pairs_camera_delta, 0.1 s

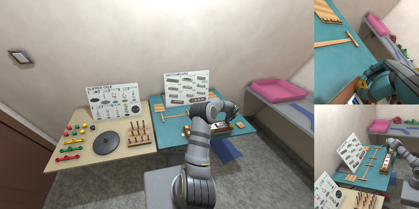R 524 119 783, -3 72 69, 94 -22 28, 16, tips 12 25 104, 21 55 106, 5 53 105. Base. Head -10 44. Camera 695, 0 -72 -69

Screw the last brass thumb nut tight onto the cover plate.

position x=-1 y=-4 z=+0 rotation rx=-0.5 ry=+26.0 rz=+22.8 grip=-15 thumb thumb_x=+3 thumb_y=+14 thumb_z=-4 index index_x=-2 index_y=-12 index_z=-3 middle middle_x=+0 middle_y=-7 middle_z=-3 | base forward=+0 left=+0 turn_left=+0.0
